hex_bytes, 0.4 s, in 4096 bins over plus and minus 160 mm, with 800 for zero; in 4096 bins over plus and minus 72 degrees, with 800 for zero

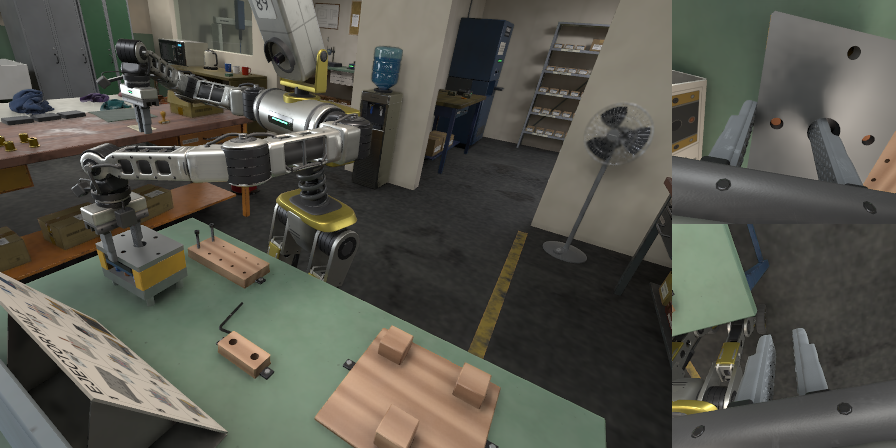R -550 299 1065, 0 100 0, -82 0 57, 17. L -437 469 671, 1 100 0, 52 0 85, 48. Base. Camera 590, 4 47 88, 100 -9 0

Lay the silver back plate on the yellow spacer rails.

800800800800800800D787F380B8A5800800800A7C800800800
